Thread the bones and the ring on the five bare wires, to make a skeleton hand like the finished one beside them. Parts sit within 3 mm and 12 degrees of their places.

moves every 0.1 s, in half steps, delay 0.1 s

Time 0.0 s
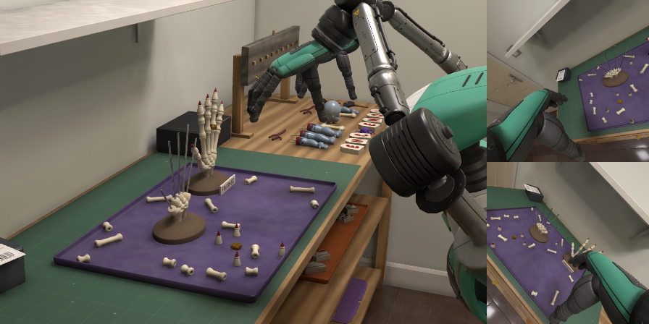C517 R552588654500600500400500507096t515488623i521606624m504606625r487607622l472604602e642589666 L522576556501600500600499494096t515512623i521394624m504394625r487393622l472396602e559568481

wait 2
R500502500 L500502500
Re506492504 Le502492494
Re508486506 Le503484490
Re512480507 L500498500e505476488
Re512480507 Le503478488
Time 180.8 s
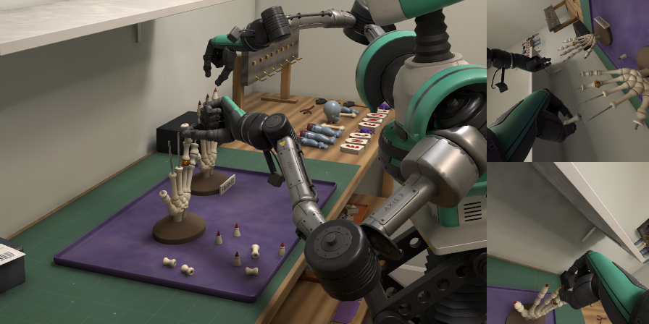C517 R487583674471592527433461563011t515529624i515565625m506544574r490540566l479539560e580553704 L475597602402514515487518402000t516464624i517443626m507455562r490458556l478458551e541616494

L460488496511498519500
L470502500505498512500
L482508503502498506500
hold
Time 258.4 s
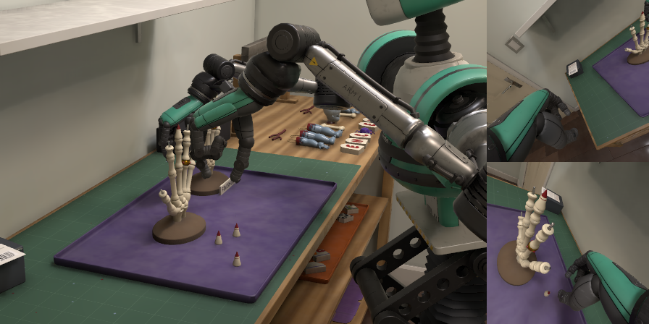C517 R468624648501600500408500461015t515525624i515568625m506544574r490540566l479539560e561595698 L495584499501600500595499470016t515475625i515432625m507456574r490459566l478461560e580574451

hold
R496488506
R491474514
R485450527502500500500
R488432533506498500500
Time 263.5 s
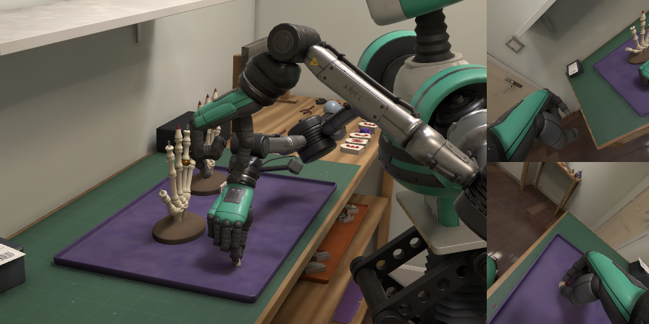C517 R502652575500600500465500406000t515535624i516557625m506544573r490540564l479539558e547620672 L495584499501600500595499470016t515475625i515432625m507456574r490459566l478461560e580574451

Ri501492498m500500497r500500497l501501498
Rm500500497l501501498
Rm500500497r500500497l501501498
R500494500t501509497m500500497r500501497l500500498
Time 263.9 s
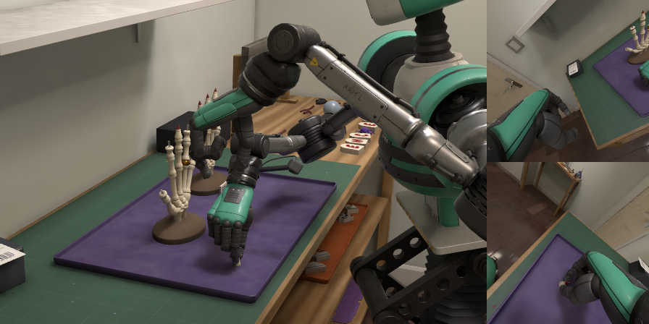C517 R502652575500600500465500406000t515536624i516557626m506544569r490540561l479540555e547620672 L495584499501600500595499470016t515475625i515432625m507456574r490459566l478461560e580574451

R500480500m500500497l500500498
R488462503506500498500
R466444508518500493500i502491497m500500497r500501498l500501498
R443436513527500489500
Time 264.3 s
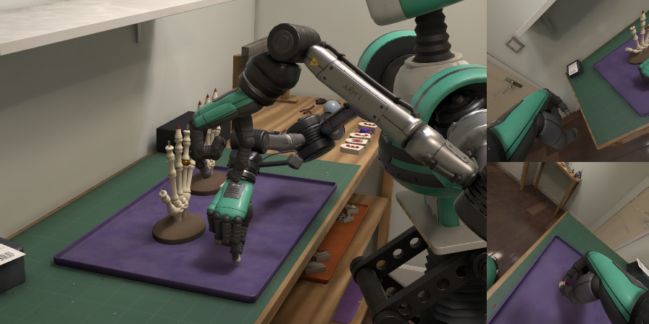C517 R500647576501600503465503406000t515536624i516557626m506544566r490541558l479540553e542617669 L495584499501600500595499470016t515475625i515432625m507456574r490459566l478461560e580574451

R425434516533500484500
R417438520537500482500m500501498r500501499l500501499
R413440523539500484500
R413444523539498486500
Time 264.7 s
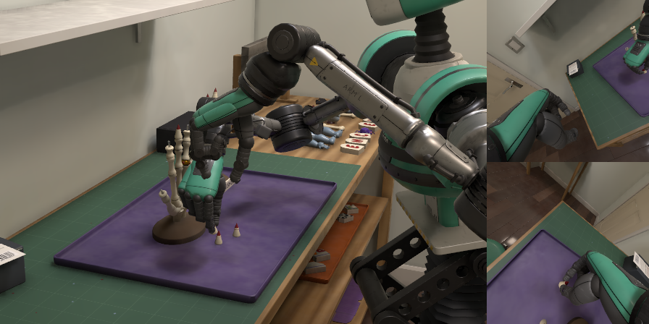C517 R485633581512596527467529410000t515536624i517557626m506545563r490542557l478542551e526605655 L495584499501600500595499470016t515475625i515432625m507456574r490459566l478461560e580574451

R413444523539498488500
R415448522538498490500
R421454522536498490500e466404422
R439468521528498493500e479416439
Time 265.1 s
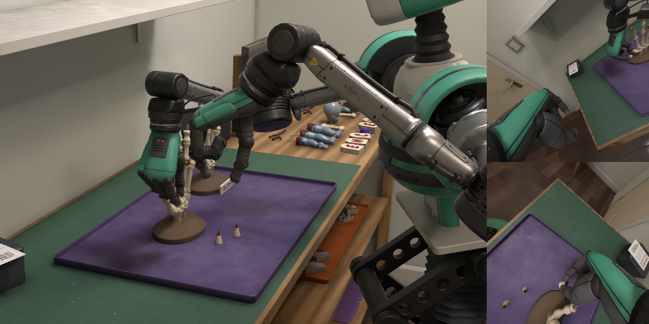C517 R468622586520583551472555422000t515536624i517557626m506546563r490542556l478542551e516587638 L495584499501600500595499470016t515475625i515432625m507456574r490459566l478461560e580574451

R461484522518500497500e490446468
R483500519508500500500e498480492
hold
hold
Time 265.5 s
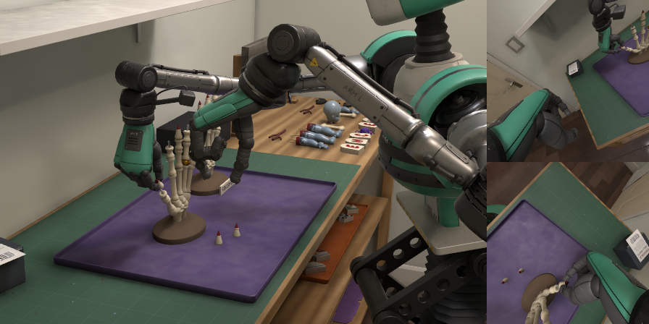C517 R461618590523576560474564428000t515536624i517557626m506546563r490542556l478542551e515580634 L495584499501600500595499470016t515475625i515432625m507456574r490459566l478461560e580574451

hold
hold
R500502502498500502500
R500504504492500502500
